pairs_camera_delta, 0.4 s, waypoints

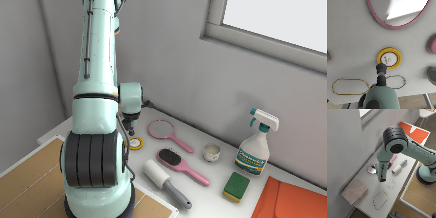R -128 99 1073, -6 76 64, 83 39 -38, 0. Camera 814, 6 -77 -64

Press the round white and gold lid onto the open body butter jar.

position x=+11 y=+38 z=+10 rotation rx=+0.0 ry=+0.0 rz=-0.1
